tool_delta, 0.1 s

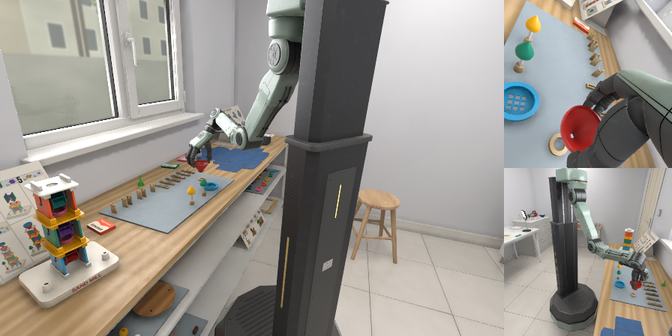R -255 483 1363, -3 100 5, -76 1 -65, 72, tips 20 10 149, 31 102 150, 8 101 150, -13 48 72. Base. Camera 595, 1 35 94, 100 -4 0

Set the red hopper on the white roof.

R506520465499494505485t500508500i500497500m500495500r500501497 B500500500
